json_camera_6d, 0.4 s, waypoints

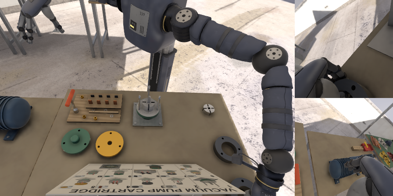R -373 -233 592, -6 66 75, -70 51 -51, 96, tips 15 -12 123, 21 106 124, 4 106 125, -13 107 122, -28 104 102. L 317 377 543, -6 66 75, 27 -71 65, 13, tips 11 -34 124, 22 -60 125, 4 -63 125, -13 -62 122, -28 -58 109. Base. Camera 1490, 6 -66 -75
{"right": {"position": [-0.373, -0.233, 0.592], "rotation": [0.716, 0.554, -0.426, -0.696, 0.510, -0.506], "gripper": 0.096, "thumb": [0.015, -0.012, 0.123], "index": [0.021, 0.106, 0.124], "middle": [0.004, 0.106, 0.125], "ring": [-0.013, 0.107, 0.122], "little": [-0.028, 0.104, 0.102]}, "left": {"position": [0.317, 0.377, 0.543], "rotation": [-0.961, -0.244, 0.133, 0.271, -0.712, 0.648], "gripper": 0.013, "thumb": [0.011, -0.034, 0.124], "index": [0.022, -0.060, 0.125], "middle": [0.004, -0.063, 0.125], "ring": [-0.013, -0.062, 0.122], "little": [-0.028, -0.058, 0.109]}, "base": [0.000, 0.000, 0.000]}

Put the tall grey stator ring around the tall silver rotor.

{"right": {"position": [-0.373, -0.234, 0.593], "rotation": [0.716, 0.553, -0.427, -0.696, 0.509, -0.507], "gripper": 0.096, "thumb": [0.015, -0.012, 0.123], "index": [0.021, 0.106, 0.124], "middle": [0.004, 0.106, 0.125], "ring": [-0.013, 0.107, 0.122], "little": [-0.028, 0.104, 0.102]}, "left": {"position": [0.324, 0.373, 0.546], "rotation": [-0.995, 0.023, -0.098, -0.082, -0.755, 0.651], "gripper": 0.000, "thumb": [0.023, -0.072, 0.103], "index": [0.020, -0.041, 0.117], "middle": [0.005, -0.050, 0.120], "ring": [-0.012, -0.053, 0.118], "little": [-0.027, -0.057, 0.108]}, "base": [0.000, 0.000, 0.001]}
